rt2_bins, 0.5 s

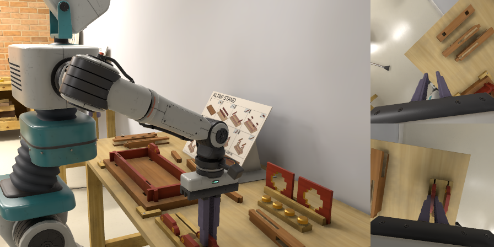R 240 -527 32, 0 0 -100, -99 11 0, 11. L 310 420 157, 0 0 -100, 76 -64 0, 25. Base. Camera -246 -1159 494, 54 81 -22, 84 -55 1

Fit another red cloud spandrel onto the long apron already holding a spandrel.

0 149 169 175 128 128 128 255 128 128 128 128 128 128 205 128 128 128
